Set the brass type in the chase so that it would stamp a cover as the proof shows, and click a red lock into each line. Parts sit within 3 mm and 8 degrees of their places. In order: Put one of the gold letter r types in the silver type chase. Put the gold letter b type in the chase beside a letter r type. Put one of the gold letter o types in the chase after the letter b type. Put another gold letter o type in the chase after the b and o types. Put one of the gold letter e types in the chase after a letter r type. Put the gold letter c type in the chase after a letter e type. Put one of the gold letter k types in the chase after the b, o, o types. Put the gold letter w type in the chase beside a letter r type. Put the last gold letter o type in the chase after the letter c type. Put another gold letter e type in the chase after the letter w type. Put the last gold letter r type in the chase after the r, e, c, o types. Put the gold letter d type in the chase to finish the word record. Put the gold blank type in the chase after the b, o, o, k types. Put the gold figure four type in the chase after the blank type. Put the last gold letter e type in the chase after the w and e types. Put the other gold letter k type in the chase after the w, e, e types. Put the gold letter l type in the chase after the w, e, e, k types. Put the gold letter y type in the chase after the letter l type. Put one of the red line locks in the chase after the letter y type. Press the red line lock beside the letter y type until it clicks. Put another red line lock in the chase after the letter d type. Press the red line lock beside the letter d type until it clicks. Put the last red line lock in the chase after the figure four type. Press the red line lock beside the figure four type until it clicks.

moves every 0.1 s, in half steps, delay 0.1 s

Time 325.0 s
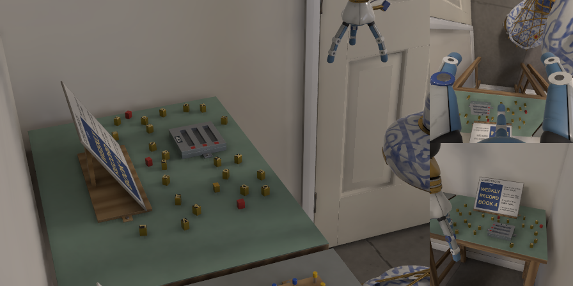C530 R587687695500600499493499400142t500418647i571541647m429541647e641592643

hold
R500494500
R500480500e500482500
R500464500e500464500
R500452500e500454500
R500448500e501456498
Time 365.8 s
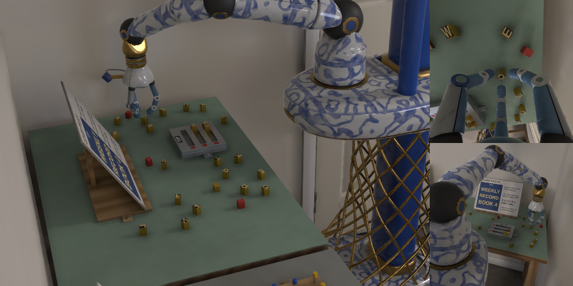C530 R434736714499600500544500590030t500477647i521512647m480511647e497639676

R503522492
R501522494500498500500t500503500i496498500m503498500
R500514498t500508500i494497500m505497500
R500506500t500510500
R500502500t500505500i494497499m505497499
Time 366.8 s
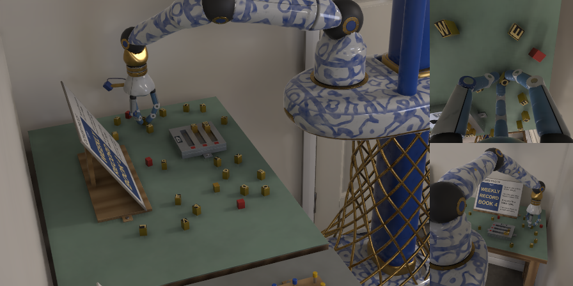C530 R434741713500600500542500591012t500489645i514506646m486506646e497641675

hold
R500496500t500501500i490498496m510498496
R500484500t500499500i492499497m508499497e503494496
R502468500e505486493
R504448499500498500500t500499501i493500498m507500498e509472491
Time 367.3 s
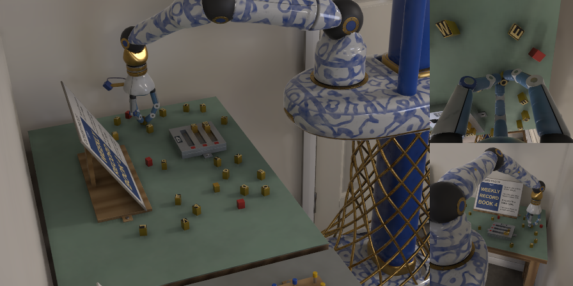C530 R434740713500600500542500591010t500491644i514505646m486505645e497641675

R511438496498496500500t500499501i494500498m506500498e516460488
R528450486500488502500t500499501e524448477
R548470475500480502500i494500498m505500498
R571486460499470504500t500499500
R590494451499462506500i495500498
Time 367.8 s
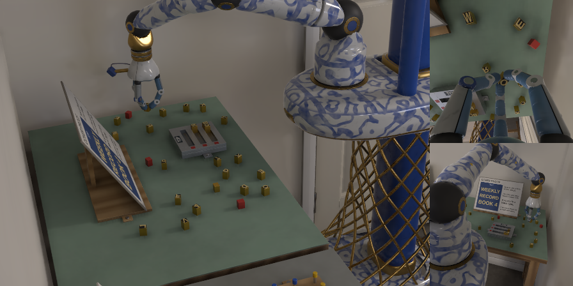C530 R440728710498600500535501594012t500489645i514505646m486505646e502629670

R599498446501458506500
R601500444501456506500i495500498
R601502446501458504500e561434481
R599504448503458505500
R592510449503460505500
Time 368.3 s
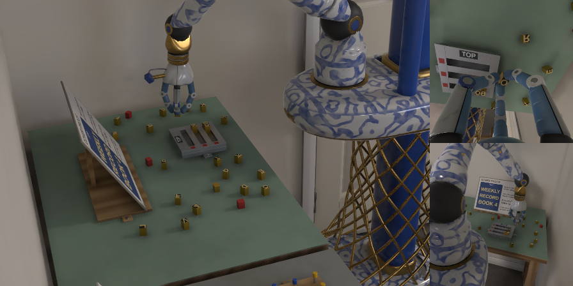C530 R467727696491600498495501600012t500489644i515505646m485506646e521606662

R581514455503464505500
R559514468502474502500
R539510480502484502500
R522506489500492500500
R511504496500496500500
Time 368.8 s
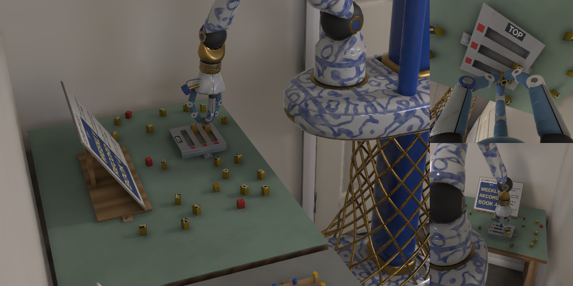C530 R484730688487599498471498596012t500489644i515505646m485506646e528598666

hold
hold
hold
hold
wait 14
R500506500500506500500
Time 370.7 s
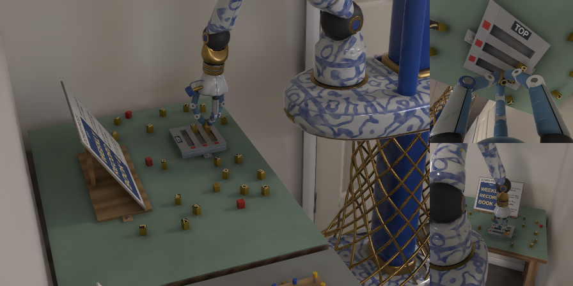C530 R485731687487599498470498595012t500489644i515505646m485506646e528598666

R500514500500512500500
R500516502
R500516502
R502512502
R502508500
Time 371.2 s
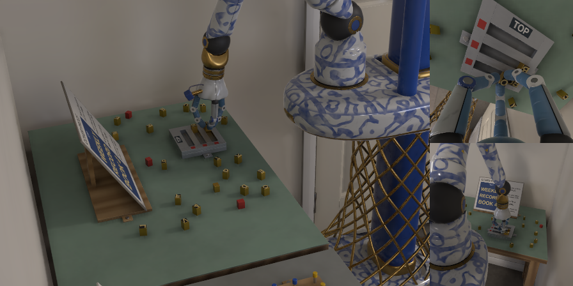C530 R485735688487599499475498597012t500489644i515505646m485506646e525600666

R504506501502500498500
R504506501505500497500
R500506500509500491500
R494506499512502486500
R494506497514502486500
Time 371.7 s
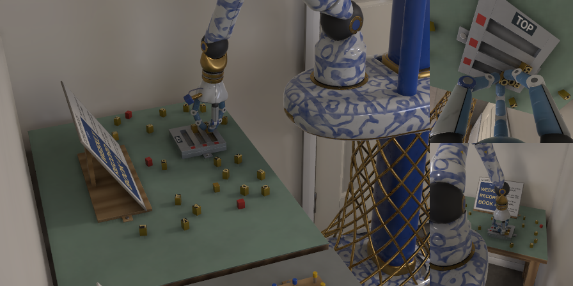C530 R485736688491600503475495597012t500489644i515505646m486506646e524603663

R494504499514500490500
R498502500509500495500
hold
R500500500
hold
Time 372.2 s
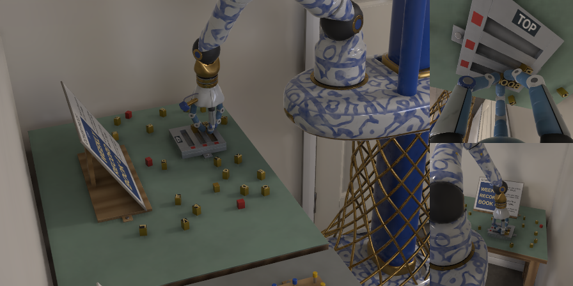C530 R484737688497599511475489596013t500489644i515505646m485506646e525609651

hold
hold
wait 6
Rt500499500
Rt500497501i497501499m503501499
R500498500t500493502i501504500m499503500
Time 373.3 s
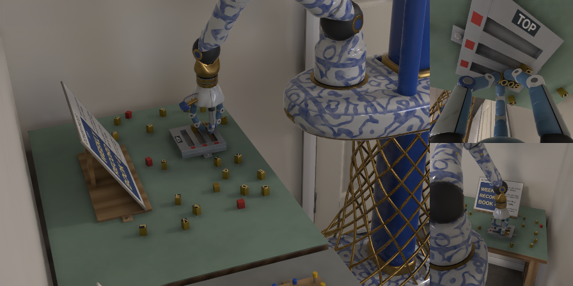C530 R484737688497599511475489596013t500488644i515505646m485506646e525609651

Rt500491502i504505501m496505501
Ri504505500
Rm496503500
Rt500498500m498501500
hold
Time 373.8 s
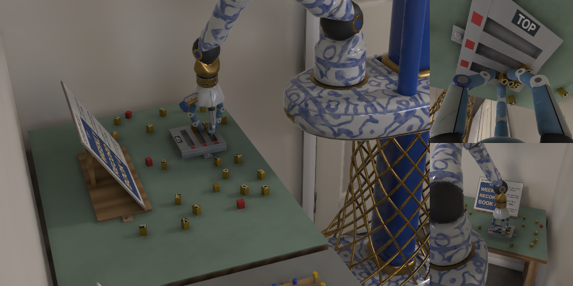C530 R484737688497599511475489596026t500479647i518511646m482511647e525609651

hold
hold
R500492500
R500484500t500499500i501500500m499500500
R497474504500502500500
R493470509500506500500
